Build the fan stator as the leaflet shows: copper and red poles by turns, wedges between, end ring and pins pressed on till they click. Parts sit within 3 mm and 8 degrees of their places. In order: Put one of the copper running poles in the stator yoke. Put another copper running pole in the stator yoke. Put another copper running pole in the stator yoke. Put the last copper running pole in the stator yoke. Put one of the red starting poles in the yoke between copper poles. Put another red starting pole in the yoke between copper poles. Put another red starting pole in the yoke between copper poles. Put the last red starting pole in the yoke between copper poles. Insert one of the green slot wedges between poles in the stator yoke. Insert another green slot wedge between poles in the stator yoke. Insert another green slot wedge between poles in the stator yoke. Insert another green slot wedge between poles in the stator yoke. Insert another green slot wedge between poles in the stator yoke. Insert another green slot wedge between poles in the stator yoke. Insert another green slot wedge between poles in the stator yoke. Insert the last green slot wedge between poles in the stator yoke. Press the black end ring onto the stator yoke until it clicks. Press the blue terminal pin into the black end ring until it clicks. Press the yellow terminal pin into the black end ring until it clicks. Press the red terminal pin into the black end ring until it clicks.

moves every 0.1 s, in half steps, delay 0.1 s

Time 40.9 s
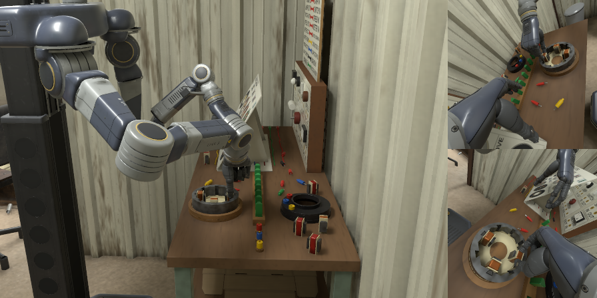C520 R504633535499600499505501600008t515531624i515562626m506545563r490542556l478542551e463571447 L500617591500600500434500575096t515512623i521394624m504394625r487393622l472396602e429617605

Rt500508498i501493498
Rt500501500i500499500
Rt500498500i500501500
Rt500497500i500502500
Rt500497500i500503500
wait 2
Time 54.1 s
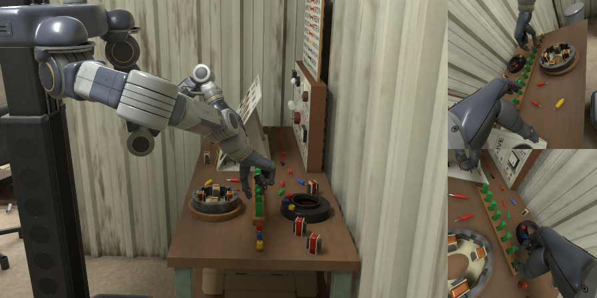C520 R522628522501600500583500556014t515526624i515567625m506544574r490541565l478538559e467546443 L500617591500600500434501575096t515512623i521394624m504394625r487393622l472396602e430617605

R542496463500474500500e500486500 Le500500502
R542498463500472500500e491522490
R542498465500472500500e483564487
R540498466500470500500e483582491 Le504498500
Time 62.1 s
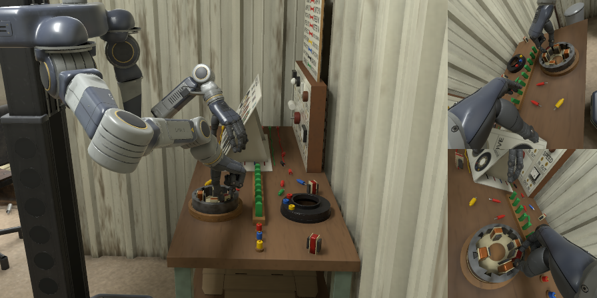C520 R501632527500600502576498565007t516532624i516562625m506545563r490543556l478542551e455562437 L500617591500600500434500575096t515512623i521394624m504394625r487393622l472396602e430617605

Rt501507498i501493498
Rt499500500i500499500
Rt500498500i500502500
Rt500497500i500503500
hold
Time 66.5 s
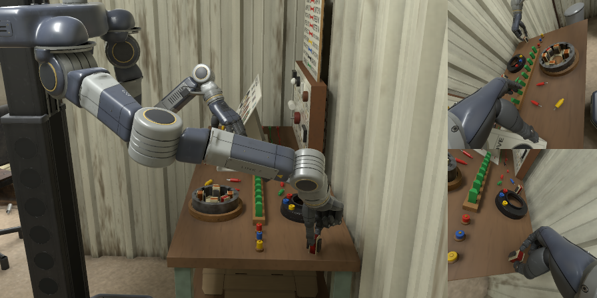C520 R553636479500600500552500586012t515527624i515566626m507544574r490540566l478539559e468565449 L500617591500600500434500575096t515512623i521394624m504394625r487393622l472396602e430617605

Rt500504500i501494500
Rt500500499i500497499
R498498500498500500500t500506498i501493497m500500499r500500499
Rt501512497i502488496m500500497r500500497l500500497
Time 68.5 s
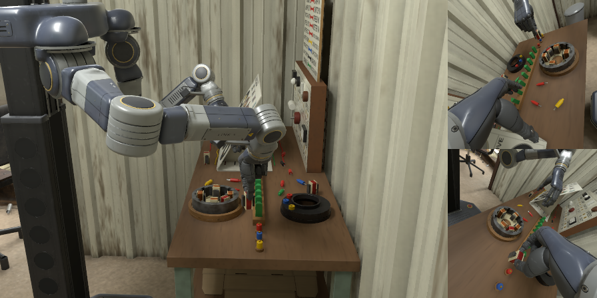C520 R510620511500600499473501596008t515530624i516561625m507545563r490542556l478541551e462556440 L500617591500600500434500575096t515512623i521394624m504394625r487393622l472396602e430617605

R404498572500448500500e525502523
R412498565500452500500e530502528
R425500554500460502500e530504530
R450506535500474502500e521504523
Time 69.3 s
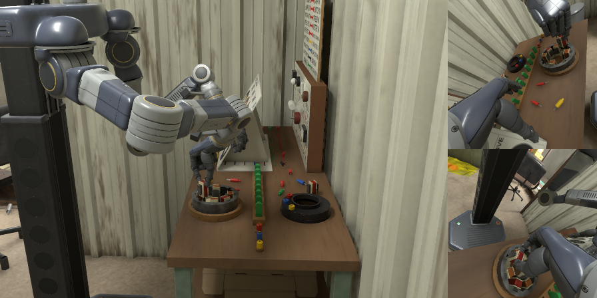C520 R486622529500600499433501574008t515530624i516561625m507545562r490543556l478541551e469558447 L500617591500600500434500575096t515512623i521394624m504394625r487393622l472396602e430617605

hold
R498498502
hold
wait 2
R498504500
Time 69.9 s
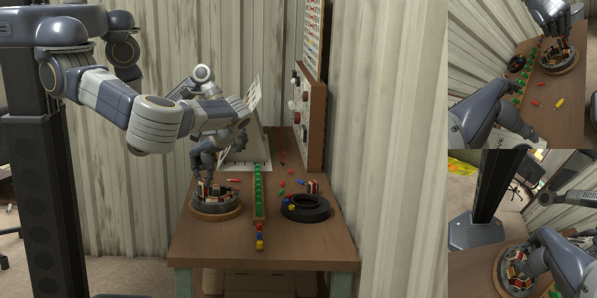C520 R486622529500600500433500575008t515530624i516561625m507545562r490543556l478541551e469558447 L500617591500600500434501575096t515512623i521394624m504394625r487393622l472396602e430617605

R498510502502502500500
R498514502
R498514500
R498512500
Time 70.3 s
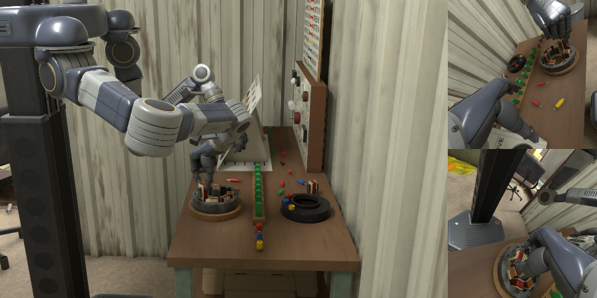C520 R486625529500600500434500575008t515530624i516561625m507545562r490543556l478541551e468559447 L500617591500600500434501575096t515512623i521394624m504394625r487393622l472396602e430617605

R498512502
R498510502
R498508500
R498506500
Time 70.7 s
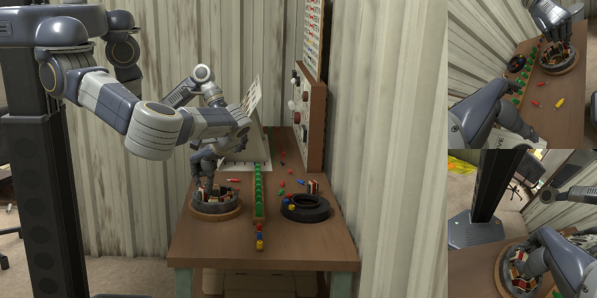C520 R486627529500600500434500575008t515530624i516561625m507545562r490543556l478541551e468561447 L500617591500600500434500575096t515512623i521394624m504394625r487393622l472396602e430617605

hold
R498498500
hold
hold
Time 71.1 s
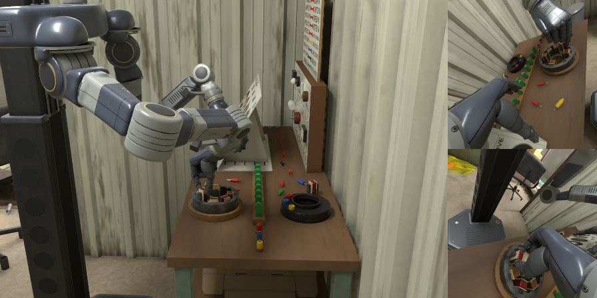C520 R486628529500600500434500575008t515530624i516561625m507545562r490543556l478541551e468562448 L500617591500600500434501575096t515512623i521394624m504394625r487393622l472396602e430617605

hold
R498506500
R498512500
R498514500e502502504
R498514502
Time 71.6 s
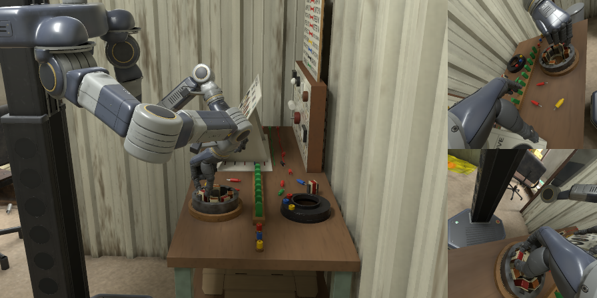C520 R486630529500600500434500575008t515530624i516561625m507545562r490543556l478541551e468562448 L500617591500600500434501575096t515512623i521394624m504394625r487393622l472396602e430617605

R498510500
R498506500
hold
hold
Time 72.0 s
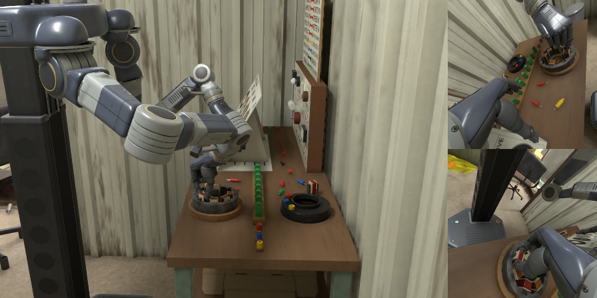C520 R486632529500600500434500575008t515530624i516561625m507545562r490543556l478541551e468563448 L500617591500600500434501575096t515512623i521394624m504394625r487393622l472396602e430617605

hold
Rt503514496i502487496 Lm500501500
Li498500500m500515500r500508501l500501501
Li496500500m500547485r500538496l502520507
Rt502515495 Li495500500m501555465r502563471l505552498
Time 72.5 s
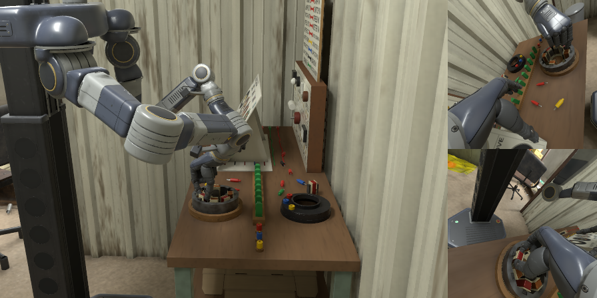C520 R486632529500600500434500575008t516530624i516561625m507545562r490543556l478541551e468563448 L500617591500600500434500575096t515512623i521394624m504398625r487395622l472396602e430617605

Lm502542453r502553450l507562471
Li498500500m502517464r502526452l505541452
Lm501505483r501505473l502514462
Lm501501495l500500483
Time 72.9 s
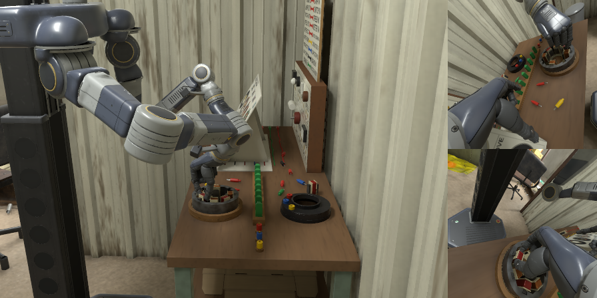C520 R486632529500600500434500575007t516530624i516561626m507545562r490543556l478541551e468563448 L500617591500600500434501575071t515512623i516395624m506456577r489460572l479462570e430617605

hold
Rt501507498i501493498 L496500504502506500500t500492501i500508501m500500499r500500498l501499497
Rt500501500i500499500 L494500508502516502500t500488501i500511501
Rt500499500i500502500 L493498512500524502500t500487501i500513501
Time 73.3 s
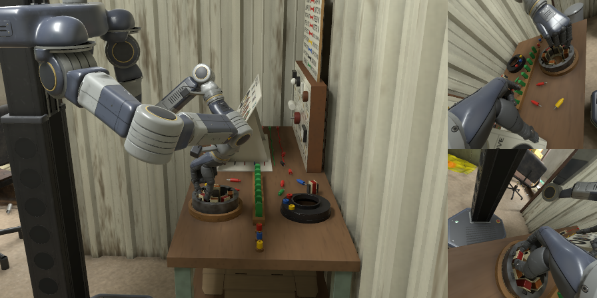C520 R486632529500600500434500575008t516530624i516561626m507545562r490543556l478541551e468563448 L500617592500600500436500577064t515508624i515400625m506456574r490460566l479461560e431617605

R498500500t500498500i500503500 L491498517500528500500t500487500i500513500
Rt500497500i500503500 L491498517502530500500t500487500i500514500
L491498515502530500500t500487500i500513500e521494525
Ri499503500 L493498514502530502500t500488500i500513500e515492549
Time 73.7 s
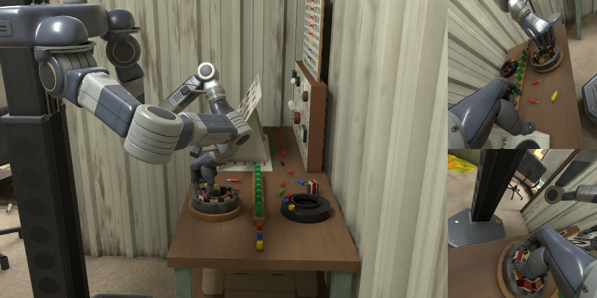C520 R485632529500600501434500575011t516528624i516563626m507545562r490543556l478541551e468563448 L498617595500600501454499589039t515491624i516417625m506456574r490460566l479461559e435616609

Rt500498500i499503500 L493500516502530502500t500490500i500512500e510488566
R500494500t500498500i499503500 L489500523502536502500t500491500i500505500e507482582
R500482500500502500500t500497500 L486500527504548500500t500493500i500504500e508472598
R498474500 L482500531504556500500t501493498i501510498m500500499r500499499e510460604
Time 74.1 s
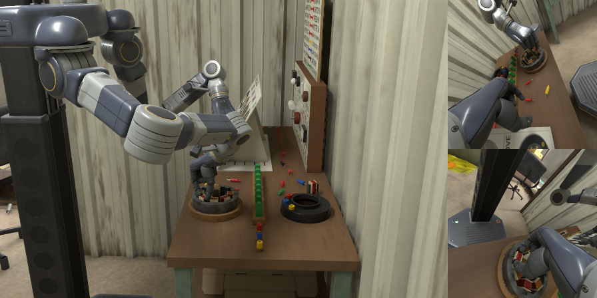C520 R486631529500600501434500575013t516527624i515565625m507545562r490543556l478541551e468563448 L497617598500600503474497597022t515480624i516429625m506456574r490460566l479461559e437614620

R501462486500512500500t499501500i500501500m500499504r500500503l500500502 L478500535504566502500t500498500i499502500m500500501r500499500e514448607
R506440460500536500500m500499506r500499504l500499503 L477500543506580500500t501488497i501512497m500500499r500500499l500500499e521428615
R512438433500562500500r500498507l501498506 L475500548506590498500t499502501i499496501m500500501r500500501l500500501e523410615
R517462413500580500500m500498505e395470420 L471498548506594498500l500500501e524396603
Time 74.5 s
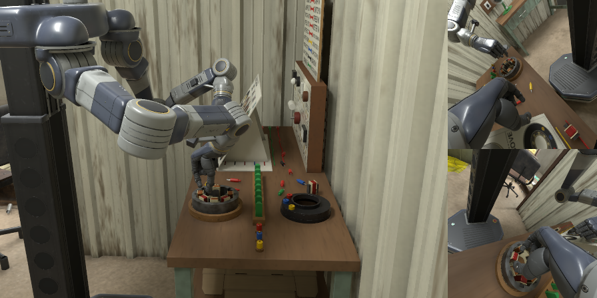C520 R487623525500600500444500583014t516526624i515567625m507544566r490542558l478541553e463558442 L493617607502600507525493597012t516473624i516435624m506457574r490460565l479461559e439602644

R520486401500590500500m499498504r500500504l500500503e380478429 L471498550506594498500e525384593
R520498399500594500500m499499504r500500502l500500502e374480443 L473502552504594496500e523374581
R520500399500594500500r500500502l500500502e381478459 L475520550504592496500e520376563
R520500399498594500500e394470472 L477546547502588496500e516390541
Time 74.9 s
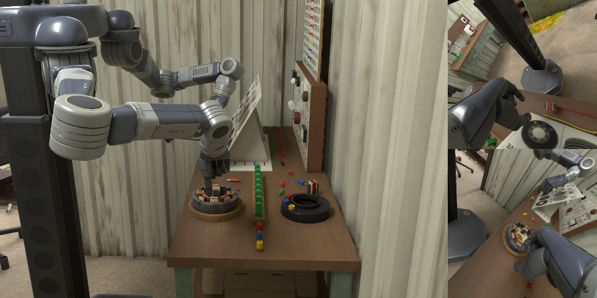C520 R491618505500600500507500600013t515527624i515567625m506542571r490541564l478540558e438553426 L487617618510599507581488557017t515476624i515431625m506456575r490460566l479461560e443578665

R520500401498592500500i500499500m500501501r500500501e411462483 L480556539502570496500e515414523
R520498405500590500500m500501501r500499501l501500501e429454492 L485546525500542496500e509450512
R517498421500576500500m500501501e452458495 L493530512500520498500
R511498449500550498500m500501501e476472499 L498512504500508500500
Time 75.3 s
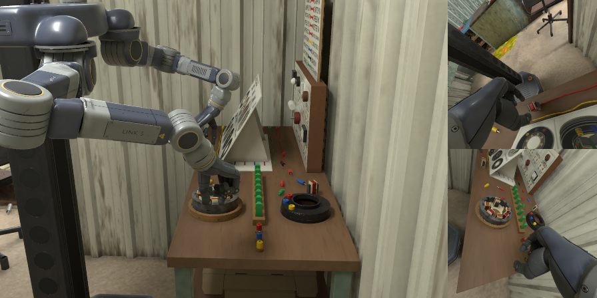C520 R496618483500600500569500572013t515527624i515567626m506542573r490541565l478539559e417545422 L484628626516599502598484510017t515476624i515431625m506456575r490460566l479461560e446559671

R504498474500526500500m500501501e492482500
R501498490500510500500 L498500500
hold
hold
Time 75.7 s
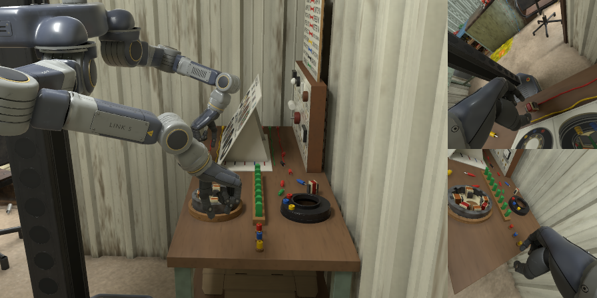C520 R498617476500600500585500553013t515527624i515567626m506543574r490540566l479539560e414540422 L484629626516599501599484506017t515476624i515431625m506456575r490460566l479461560e446559671

hold
R498500500
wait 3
L500508498
L500516496
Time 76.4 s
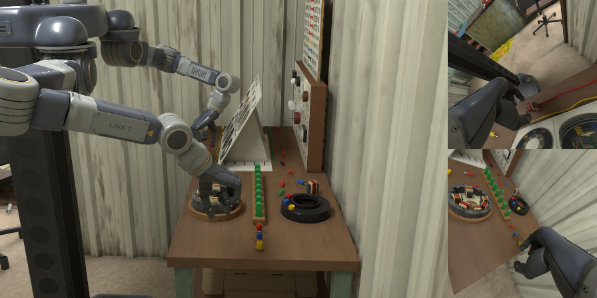C520 R498618476500600500585500553013t515527624i515567626m506543574r490540566l479539560e414540422 L484629626516599501599484507017t515476624i515431625m506456575r490460566l479461560e446559671

L500522496
L500526498
L498522500
L498516500
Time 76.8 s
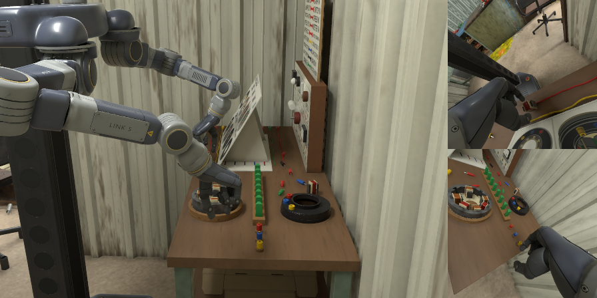C520 R498618476500600500585500553013t515527624i515567626m506543574r490540566l479539560e414540422 L484635626516599501599484507017t515476624i515431625m506456575r490460566l479461560e447562670

L498508500
hold
hold
Lt500495500i500504500
Lt500494500i500505500
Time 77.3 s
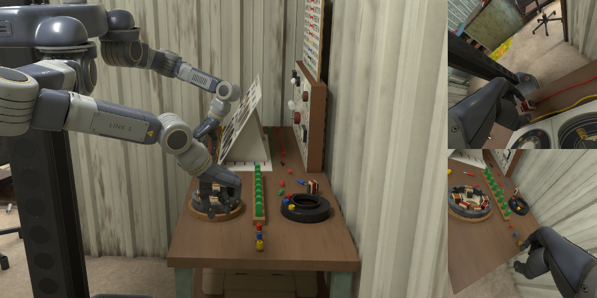C520 R498618476500600500585500553013t515527624i515567626m506543574r490540566l479539560e414540422 L484636626516599501599484507017t515476624i515431625m506456575r490460566l479461560e447563670

Lt500494500i500505500
Lt500495500i500505500
Lt500496500i500505500
Lt500497499i500504499m500500499l500500499
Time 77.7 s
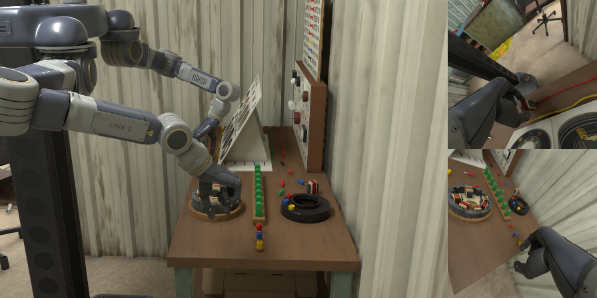C520 R498618476500600500585500553013t515527624i515567626m506543574r490540566l479539560e414540422 L484636626516599501599484507009t515470625i515436626m506457575r490460566l479461560e447563670

Lt501492497i501509497m500500497r500500498l500500498
Lt501486495i502514495r500500497l501500497
Lm500500497r500500497
Lt501486496i502514496m500500497r500500497l501499497
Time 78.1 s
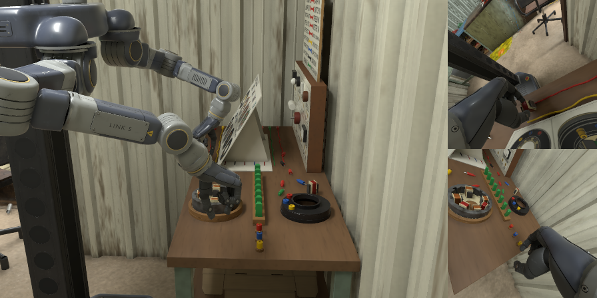C520 R498618476500600500585500553013t515527624i515567626m506543574r490540566l479539560e414540422 L484636626516599501599484507007t515469624i515438625m506456572r490460563l479461557e447563670

L498496500m500500497r500500497
L500482498m500500497r500500497l500500498
L502464494500494500500m500500497r500500497l500500498
L508442473500478500500e510482501
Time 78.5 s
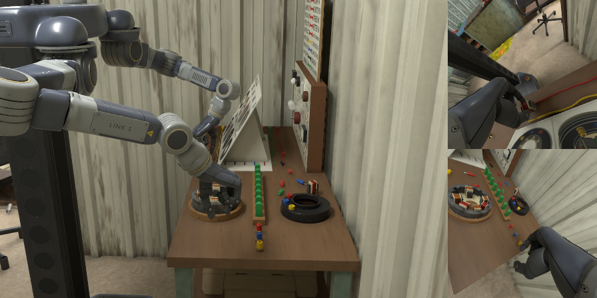C520 R498618476500600500585500553013t515527624i515567626m506543574r490540566l479539560e414540422 L484634625516599501598484507007t515469624i515438626m507456569r490460561l479460555e447563670

L521428447500458500500m500500497r500499497l500499498e524486495
L531444418500434500500e535504484
R498500500 L538472398500418500500m500500497l500499498e539522476
L539490387498410500500e536530472
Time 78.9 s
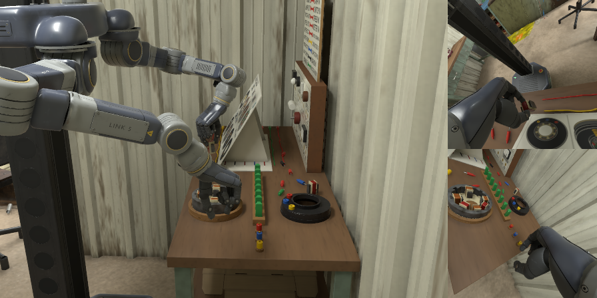C520 R498618476500600500585500553013t515527624i515567626m506543574r490540566l479539560e414540422 L491621609514599509585484551007t515469624i515438626m507456565r490459557l478459552e454562667

L535496384498408500500m500499498r500499499e532530472
L531500384500408500500e532528470
L529500384500410498500e532522470
L525500384498412498500r499499499e534518468
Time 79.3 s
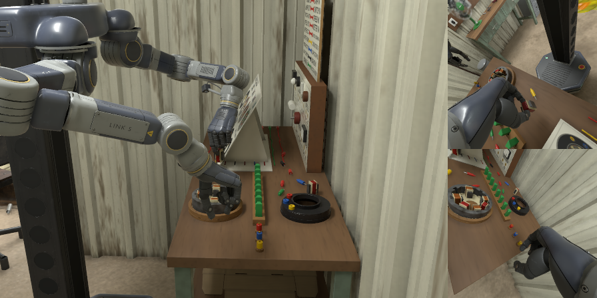C520 R498618476500600500585500553013t515527624i515567626m506543574r490540566l479539560e414540422 L497621587505599515542484590007t515469624i515438626m507455563r490458557l478459551e460567662

L521500387498412498500e538520462
L517500387498412498500e535548444
L513498385498414496500e527584418
L510498391500416496500e526586402
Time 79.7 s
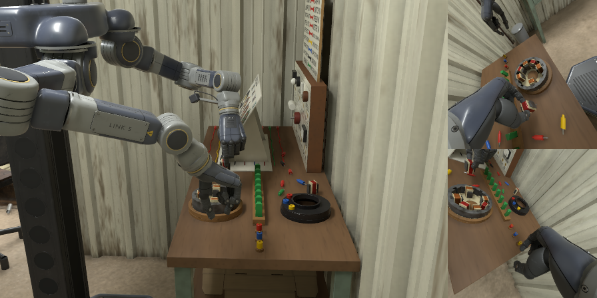C520 R498618476500600500585500553013t515527624i515567626m506543574r490540566l479539560e414540422 L501621562495599516478484596007t515469624i515438626m507455563r490458556l478459551e468572652

L506500401500422498500
L502504430500444498500
L500510464500470496500
L499508488
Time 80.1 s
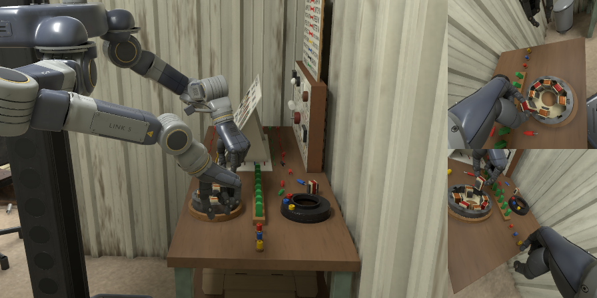C520 R498618475500600500585500553013t515527624i515567626m506543574r490540566l479539560e414540422 L503622543489599512435484574007t515469624i515438626m507455563r490458556l478459551e475585632

hold
L498500502
hold
hold
hold
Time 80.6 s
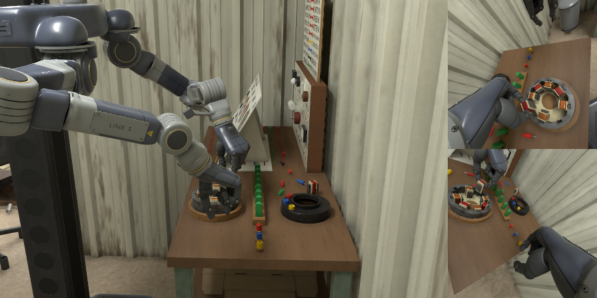C520 R498618476500600500585500553013t515527624i515567626m506543574r490540566l479539560e414540422 L503622543490599512434485574007t515469624i515438626m507455563r490458556l478459551e475586632

hold
L496504506490496497500
L496510508484496495500
L496512506488498497500
L496512502
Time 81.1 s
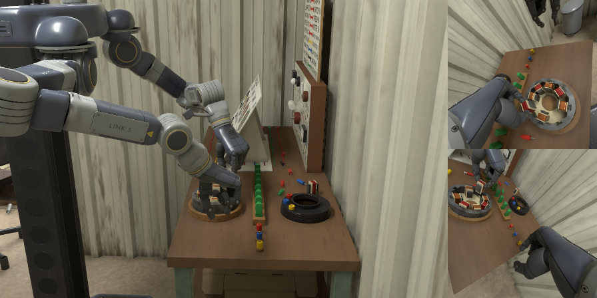C520 R498618476500600500585500553013t515527624i515567626m506543574r490540566l479539560e414540422 L502624544491599505433490573007t515469624i515438626m507455563r490458556l478459551e471589634

L498514500
L500512500
L498510502
L498508502
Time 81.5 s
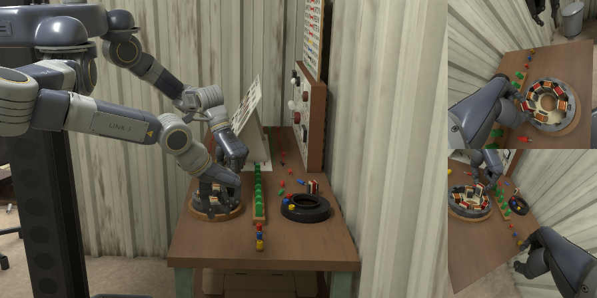C520 R498618476500600500585500553013t515527624i515567626m506543574r490540566l479539560e414540422 L502627543492600504433492573007t515469624i515438626m507455563r490458556l478459551e468591635

L498506502
hold
hold
hold
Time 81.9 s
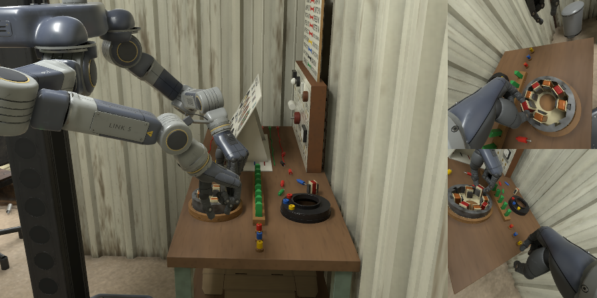C520 R498618476500600500585500553013t515527624i515567626m506543574r490540566l479539560e414540422 L502628544492600504433492573007t515469624i515438626m507455563r490458556l478459551e468591635

L498504502
L498512502
L498514502
L498512502
L498510500
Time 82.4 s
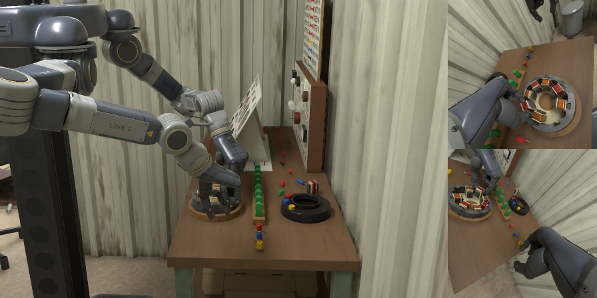C520 R498618476500600500585500553013t515527624i515567626m506543574r490540566l479539560e414540422 L502630544492600504433492573007t515469624i515438626m507455563r490458556l478459551e467592635

L498506500
L498502502
L498500502
hold
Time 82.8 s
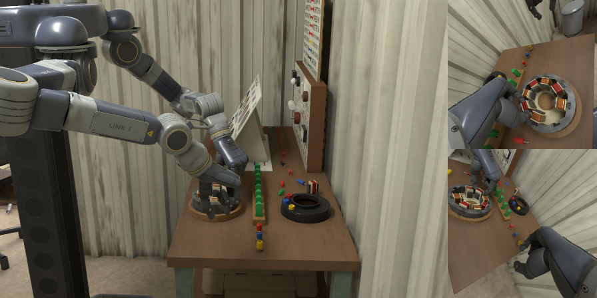C520 R498618476500600500585500553013t515527624i515567626m506543574r490540566l479539560e414540422 L502632544492600504433492573007t515469624i515438626m507455563r490458556l478459551e466593635

hold
Lt501493499i501507498
Lt501500500i500501500
Lt500501500i500498500
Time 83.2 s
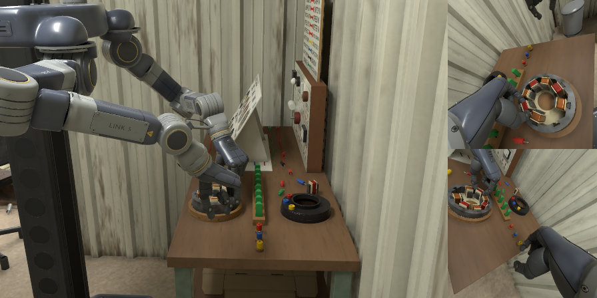C520 R498618476500600500585500553013t515527624i515567626m506543574r490540566l479539560e414540422 L502632544492600504432492573008t515469624i515438626m507455563r490458556l478459551e466593635

Lt500502500i500497500
Lt500502500
hold
hold
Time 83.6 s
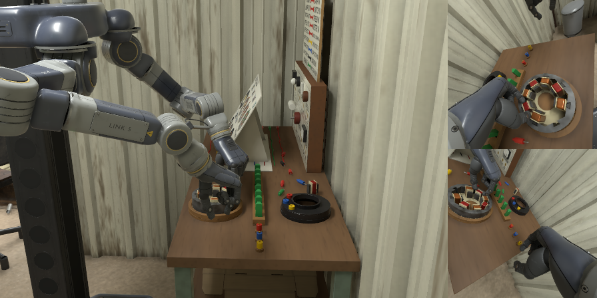C520 R498618476500600500585500553013t515527624i515567626m506543574r490540566l479539560e414540422 L502632544492600504432492573011t515471624i515435626m507455563r490458556l478459551e466593635

hold
hold
hold
L498490502
L500476502
